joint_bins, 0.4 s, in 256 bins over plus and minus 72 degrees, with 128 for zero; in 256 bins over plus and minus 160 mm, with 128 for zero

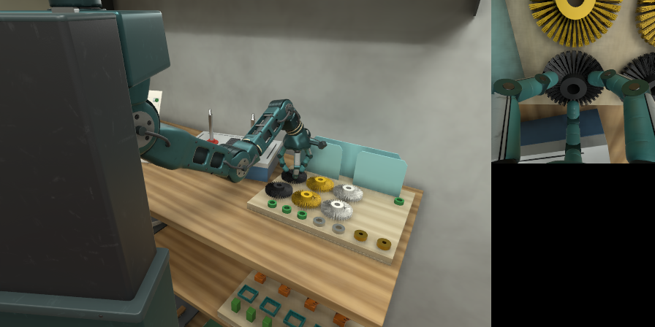R joints 32 50 66 -17 -80 -157, 568 -348 855, 0 0 -100, -52 85 0, 46, tips 0 -31 152, 27 16 152, -27 15 152. Torso joints 557. Base. Camera -393 -259 1366, 89 8 -45, 9 -100 0

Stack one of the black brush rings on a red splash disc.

128 128 128 128 128 128 62 128 133 128 125 126 128 131 126 128 128 128 128 128
